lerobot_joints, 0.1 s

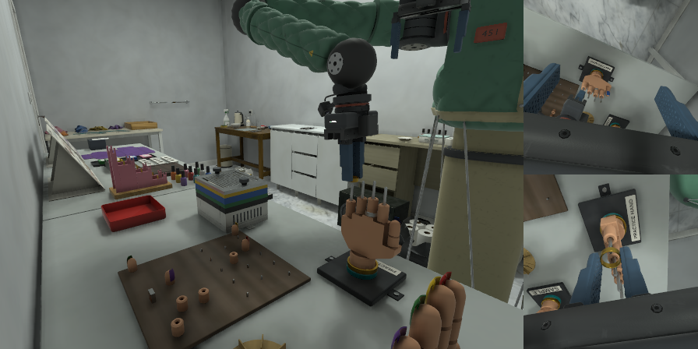R joints 99 49 -119 121 84 -63 -8, 641 -190 1018, 1 9 -100, -98 19 0, 23. L joints 144 3 -121 128 131 -45 91, 441 -135 1262, 0 0 -100, 0 100 0, 110. Torso joints 835. Base. Camera 1161 32 1167, -72 -64 -27, -66 75 -2
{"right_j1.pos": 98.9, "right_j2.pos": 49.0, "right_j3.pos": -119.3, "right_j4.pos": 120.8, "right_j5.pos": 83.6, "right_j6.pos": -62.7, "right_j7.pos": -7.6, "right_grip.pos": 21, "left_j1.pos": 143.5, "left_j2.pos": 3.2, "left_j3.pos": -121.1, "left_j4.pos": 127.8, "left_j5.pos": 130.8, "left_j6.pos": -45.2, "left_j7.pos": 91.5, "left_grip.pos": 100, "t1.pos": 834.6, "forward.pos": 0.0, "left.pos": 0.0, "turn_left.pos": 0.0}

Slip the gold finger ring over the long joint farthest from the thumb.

{"right_j1.pos": 98.7, "right_j2.pos": 48.8, "right_j3.pos": -119.2, "right_j4.pos": 120.7, "right_j5.pos": 83.6, "right_j6.pos": -62.6, "right_j7.pos": -7.6, "right_grip.pos": 0, "left_j1.pos": 143.5, "left_j2.pos": 3.4, "left_j3.pos": -121.2, "left_j4.pos": 127.9, "left_j5.pos": 130.8, "left_j6.pos": -45.2, "left_j7.pos": 91.4, "left_grip.pos": 100, "t1.pos": 834.5, "forward.pos": 0.0, "left.pos": 0.0, "turn_left.pos": 0.0}
